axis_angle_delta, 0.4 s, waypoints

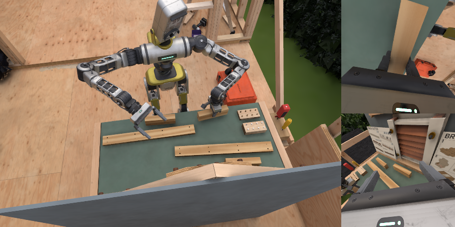R 580 -157 386, 71 59 -39, 64 -77 0, 110. L 400 225 89, 1 0 -100, -100 -2 -1, 38. Base. Camera 1082 -165 1317, -52 8 -85, 23 97 -4

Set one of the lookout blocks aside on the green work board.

right position: 0.0 0.0 0.0
left position: -4.5 -2.8 -1.6; rotation: -0.02 0.04 -1.00 6.9; gripper: 2.2
base: 0.0 0.0 0.0
